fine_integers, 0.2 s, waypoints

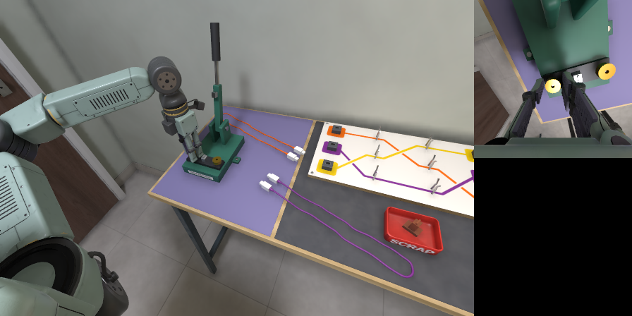R 662 -19 864, 0 0 -100, -52 -85 0, 33. Camera 203 -301 1328, 67 21 -71, 18 -98 -11
66187,-1881,86419,30199,-8561,-63,3289

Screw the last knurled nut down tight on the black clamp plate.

66193,-1889,86446,31036,-4654,-47,0
